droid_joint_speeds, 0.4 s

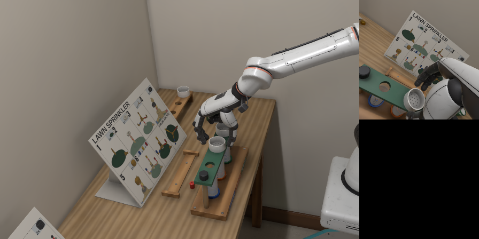R joints -17 -11 122 -27 41 17, 546 132 188, 0 1 -100, 100 0 0, 67, tips 22 22 177, 34 110 179, 8 110 178, -14 60 84, -31 58 75. Torso joints 431. Base. Camera 147 1163 1046, 38 -73 -57, -91 -40 -9

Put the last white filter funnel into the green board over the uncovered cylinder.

[0.26, 0.07, -0.30, 0.17, 0.21, -0.42, 0.50, 0.000, 0.000, 0.000, 0.000, 0.000, 0.000, 0.003, 0.000, 0.000, 0.000, -0.008, 0.016, 0.001, -0.001, 0.011, 0.000, 0.000, 0.000, 0.000]
